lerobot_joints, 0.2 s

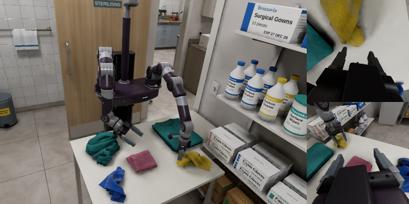R joints 17 2 91 80 -58 -62 7, 441 -131 1011, 72 56 -41, 61 -79 -1, 94. L joints -7 61 30 48 0 41 52, 556 131 885, -1 0 -100, 71 -71 -1, 66. Torso joints 829. Base. Camera 1291 -624 1815, -72 49 -48, 51 85 10
{"right_j1.pos": 17.2, "right_j2.pos": 1.6, "right_j3.pos": 91.3, "right_j4.pos": 80.0, "right_j5.pos": -58.1, "right_j6.pos": -61.9, "right_j7.pos": 6.8, "right_grip.pos": 100, "left_j1.pos": -6.6, "left_j2.pos": 60.8, "left_j3.pos": 30.2, "left_j4.pos": 48.2, "left_j5.pos": 0.1, "left_j6.pos": 41.3, "left_j7.pos": 51.6, "left_grip.pos": 70, "t1.pos": 828.8, "forward.pos": 0.0, "left.pos": 0.0, "turn_left.pos": 0.0}

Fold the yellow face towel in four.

{"right_j1.pos": 17.2, "right_j2.pos": 1.7, "right_j3.pos": 91.3, "right_j4.pos": 80.0, "right_j5.pos": -58.1, "right_j6.pos": -61.9, "right_j7.pos": 6.8, "right_grip.pos": 100, "left_j1.pos": -6.6, "left_j2.pos": 61.2, "left_j3.pos": 30.2, "left_j4.pos": 48.0, "left_j5.pos": 0.1, "left_j6.pos": 41.1, "left_j7.pos": 51.5, "left_grip.pos": 70, "t1.pos": 828.7, "forward.pos": 0.1, "left.pos": 0.0, "turn_left.pos": 0.0}
